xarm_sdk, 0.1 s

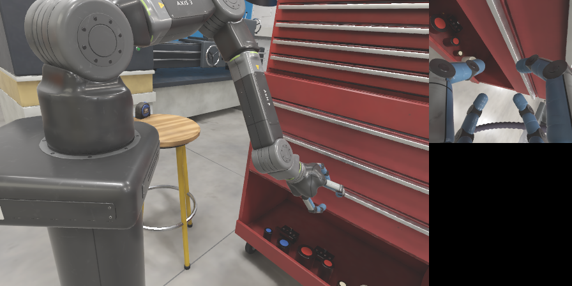R 180 -559 645, 29 -78 -56, -70 -57 43, 63, tips 0 -40 146, 39 0 147, 0 39 147, -39 0 147. Camera -409 -186 1035, 92 -7 -40, -4 -100 8
arm.set_servo_cartesian([180.5, -559.5, 645.2, 142.4, -45.2, -22.4])
arm.set_gripper_position(357)
arm.move_thumb(0.0, -39.7, 146.3)
arm.move_index(39.4, 0.0, 146.6)
arm.move_middle(0.0, 39.4, 146.6)
arm.move_ring(-39.4, 0.0, 146.6)

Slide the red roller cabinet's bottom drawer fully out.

arm.set_servo_cartesian([196.5, -565.5, 628.4, 131.8, -49.3, -4.8])
arm.move_thumb(0.0, -40.1, 146.0)
arm.move_index(39.7, 0.0, 146.7)
arm.move_middle(0.0, 39.7, 146.7)
arm.move_ring(-39.7, 0.0, 146.7)
